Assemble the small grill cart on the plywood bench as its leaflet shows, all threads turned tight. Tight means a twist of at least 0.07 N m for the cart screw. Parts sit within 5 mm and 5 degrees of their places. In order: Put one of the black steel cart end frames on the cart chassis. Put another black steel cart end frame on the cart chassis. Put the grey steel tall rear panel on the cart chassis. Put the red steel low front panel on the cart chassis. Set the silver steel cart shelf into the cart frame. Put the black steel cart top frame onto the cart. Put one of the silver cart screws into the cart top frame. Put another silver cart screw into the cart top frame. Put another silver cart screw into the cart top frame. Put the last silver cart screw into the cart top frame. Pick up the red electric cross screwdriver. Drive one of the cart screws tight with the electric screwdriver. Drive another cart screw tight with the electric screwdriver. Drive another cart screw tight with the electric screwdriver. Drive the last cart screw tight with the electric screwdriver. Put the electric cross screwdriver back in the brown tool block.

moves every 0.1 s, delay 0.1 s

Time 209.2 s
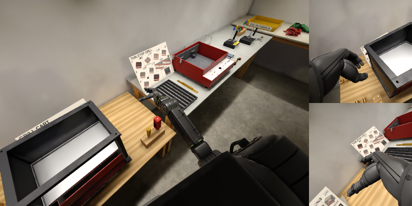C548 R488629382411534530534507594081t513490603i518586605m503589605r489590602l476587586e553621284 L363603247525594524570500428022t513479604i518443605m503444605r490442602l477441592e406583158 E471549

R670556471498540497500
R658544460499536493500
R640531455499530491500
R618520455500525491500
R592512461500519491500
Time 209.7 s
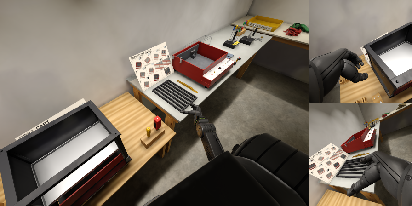C548 R552648372437538568575506566081t513490603i518585605m503589605r489590602l476587586e563622255 L363603248525594524570500428022t513479604i518443605m503444605r490442602l477441592e405583158 E471549

R565506471500513493500
R538503482500508495500
hold
hold
hold
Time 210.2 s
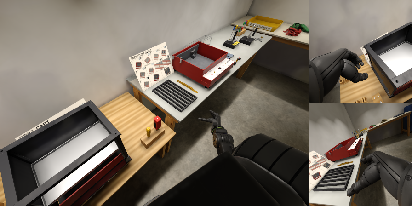C548 R573651363451543576584500554081t513490603i518585605m503589605r489590602l476587586e565620245 L363603248525594524570500428022t513479604i518443605m503444605r490442602l477441592e405583159 E471549

hold
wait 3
R500501501
hold
R500501501
hold
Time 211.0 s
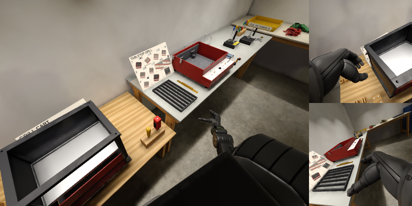C548 R573651363451543576584500554081t513490603i518585605m503589605r489590602l476587586e565620245 L363603248525594524570500428022t513479604i518443605m503444605r490442602l477441592e405583158 E471549

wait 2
Lt499503501i499495501m500503498r500501499
Lt499513502i498485502m500513489r500511494l501504499
Lt499524500i496474500m501518475r501522480l504519490
Lt500527498i496474497m502516465r502523462l506527474
Lt501521497i497482496m502508470r502514464l504521464
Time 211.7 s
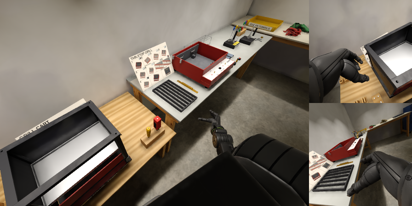C548 R573651363451543576584500554081t513490603i518585605m503589605r489590602l476587586e564620245 L363603248525594524570500428034t512490606i516429607m504456594r490454595l479447590e405583158 E471549

Lm501502485r501503477l501508469
Lm500501495r500499489
Lm500500497l500500495
Lr500499496l500500498
Lr500500499 E508500
